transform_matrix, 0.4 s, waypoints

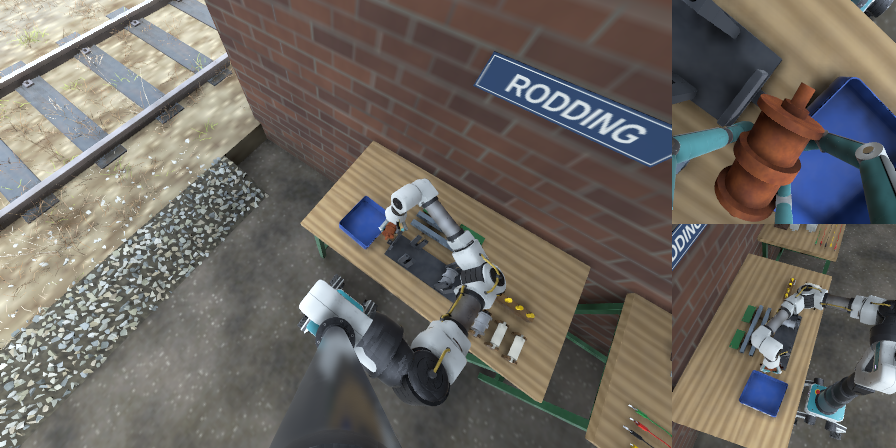R 454 61 136, -1 0 -100, -15 99 0, 26, tips 0 -38 202, 9 4 199, -8 5 200. Base. Camera 26 28 1119, 28 22 -93, 61 -79 0
matrix: -0.989 -0.151 -0.008 0.454 -0.151 0.989 0.000 0.061 0.008 0.001 -1.000 0.136; gripper: 0.026; thumb: 0.000 -0.038 0.202; index: 0.009 0.004 0.199; middle: -0.008 0.005 0.200
base: 0.000 0.000 0.000

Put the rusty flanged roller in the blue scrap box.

matrix: -0.966 -0.257 -0.002 0.454 -0.257 0.966 0.005 0.185 0.001 0.006 -1.000 0.092; gripper: 0.011; thumb: 0.000 -0.019 0.199; index: -0.002 -0.012 0.192; middle: 0.002 -0.008 0.194
